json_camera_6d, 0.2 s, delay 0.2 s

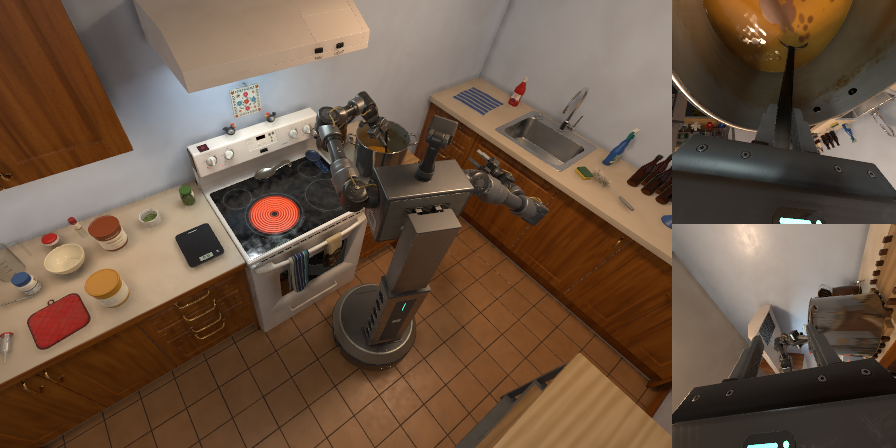R 751 -368 1824, -75 -65 5, -29 40 87, 60. L 262 -437 1780, 51 54 66, 58 -79 19, 21. Base. Camera 2302, 7 -63 -78
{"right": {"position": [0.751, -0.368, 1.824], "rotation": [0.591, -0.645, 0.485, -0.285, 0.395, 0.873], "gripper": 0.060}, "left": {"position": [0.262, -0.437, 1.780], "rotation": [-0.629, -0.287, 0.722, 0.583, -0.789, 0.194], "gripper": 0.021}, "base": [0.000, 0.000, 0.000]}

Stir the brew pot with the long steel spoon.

{"right": {"position": [0.751, -0.368, 1.824], "rotation": [0.591, -0.645, 0.485, -0.285, 0.395, 0.873], "gripper": 0.060}, "left": {"position": [0.212, -0.465, 1.798], "rotation": [-0.732, -0.411, 0.543, 0.591, -0.780, 0.206], "gripper": 0.000}, "base": [0.000, 0.000, 0.000]}
